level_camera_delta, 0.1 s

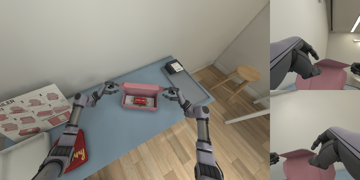R 201 595 323, -92 21 33, 7 -74 67, 11, tips 15 27 124, 22 64 125, 5 44 74, -11 40 66, -27 37 59. L -123 596 358, 97 20 12, -7 74 -67, 11, tips 15 -28 125, 22 -64 125, 5 -43 74, -11 -40 66, -27 -37 59. Base. Camera 794, 0 87 50, 100 0 0

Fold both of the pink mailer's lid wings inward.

R516499511484499503501t500500500i500501500m500500500r500500500l500500500 L487499514483500501501t500501500i500499500m500499499r500500499l500500500 B500500500
